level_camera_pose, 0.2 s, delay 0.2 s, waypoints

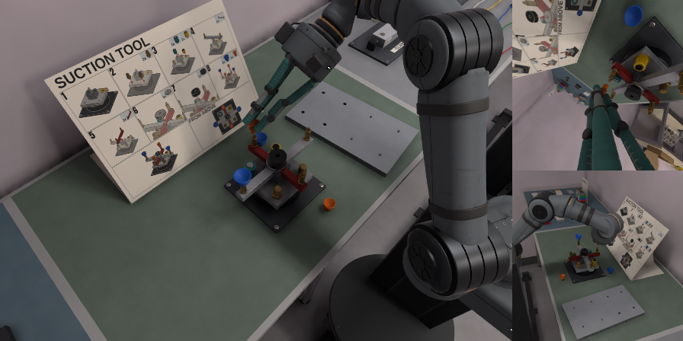R -3 501 476, -64 65 -41, 55 76 35, 18. Camera 675, 0 82 58, 100 0 0
R499625369436565459555576535018

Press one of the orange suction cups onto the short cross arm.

R499626369437565459555576535000
